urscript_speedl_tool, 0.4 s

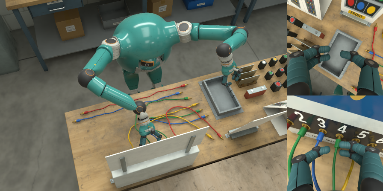R 57 1419 492, 32 65 -69, -83 -17 -54, 20, tips 0 -20 130, 12 17 130, -12 17 130. L 492 1297 828, 40 89 -23, -72 15 -68, 22, tips 0 20 130, 12 -19 131, -12 -19 131. Base. Camera 2390, 0 87 50, 100 0 0

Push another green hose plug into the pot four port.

speedl(in_tool([0.000, 0.000, 0.004, 0.00, 0.00, 0.00]), a=5) # right
rq_move(240) # right
set_thumb([0.000, 0.018, -0.002]) # right
set_index([0.000, -0.015, 0.000]) # right
set_middle([0.000, -0.015, -0.002]) # right
speedl(in_tool([0.000, 0.000, 0.000, 0.00, 0.00, 0.00]), a=5) # left
rq_move(210) # left
set_thumb([0.000, 0.000, 0.000]) # left
set_index([0.000, 0.000, 0.000]) # left
set_middle([0.000, 0.000, 0.000]) # left
set_base([0.000, 0.000, 0.000])
